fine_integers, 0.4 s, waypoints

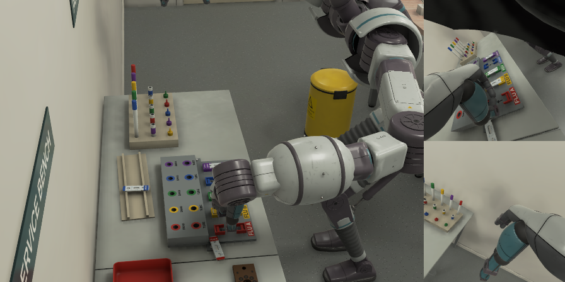R 659 -160 283, 0 0 -100, 100 0 0, 119, tips 21 -14 152, 30 130 154, 6 130 155. L 621 676 32, -1 0 -100, -13 99 0, 0, tips 24 -47 133, 27 -68 136, 9 -55 93. Camera 792 1739 1014, -10 -82 -57, -99 11 1
65915,-16019,28253,-22217,-22197,12,11900,2132,-1357,15192,2993,12959,15360,576,13027,15451,62094,67642,3186,1963,-31278,49,0,2375,-4696,13344,2731,-6839,13568,883,-5465,9284

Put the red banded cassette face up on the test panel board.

65873,-16022,28278,-22215,-22203,8,11900,2125,-1353,15192,2996,12954,15362,572,13023,15453,62814,69011,5616,9180,-29973,1036,1705,2375,-3196,13344,2531,-8439,13468,881,-5465,9295
